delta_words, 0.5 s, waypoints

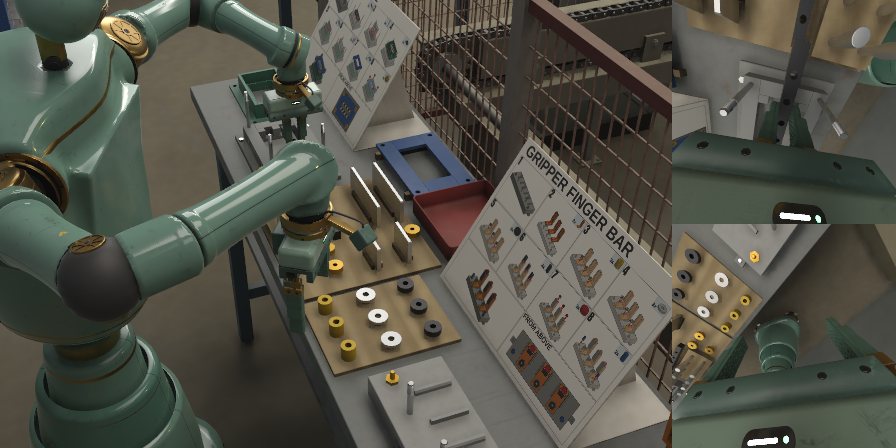R -56 822 907, -1 100 0, -26 -1 -97, 110. L -106 961 1526, 1 100 -1, -94 1 -34, 16. Base. Camera 1041, -1 61 79, 100 2 0

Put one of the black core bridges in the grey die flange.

R right 0 L left 40 down 14 away 62 cw 1 close 15 B500500500
